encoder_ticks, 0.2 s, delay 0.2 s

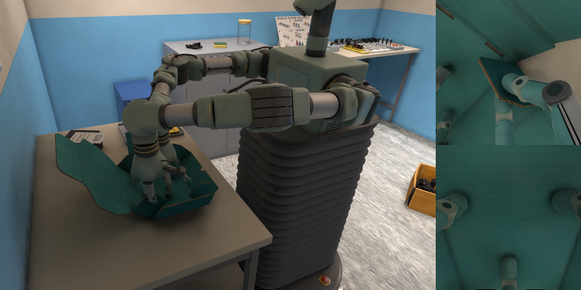R joints 92 10 -101 77 -115 95 68, 543 -6 17, 0 1 -100, -87 49 0, 90, tips 0 -52 147, 48 26 145, -45 27 146. L joints 104 17 -116 67 -94 92 87, 600 126 73, -4 0 -100, 33 94 -1, 65, tips 0 2 145, 93 -54 131, -7 -10 142. Torso joints 272. Base. Camera 726 756 602, -38 -78 -50, -91 42 3
3091,2157,897,2927,741,3128,2818,90,0,-52,147,48,26,145,-45,27,146,3229,2236,724,2805,974,3094,3041,65,0,2,145,93,-54,131,-7,-10,142,272,0,0,2048

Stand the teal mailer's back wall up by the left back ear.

3078,2157,892,2923,736,3121,2825,92,0,-54,147,47,27,146,-46,26,146,3208,2214,711,2773,1009,3162,2988,67,0,-13,135,93,-54,131,3,4,133,272,0,0,2048
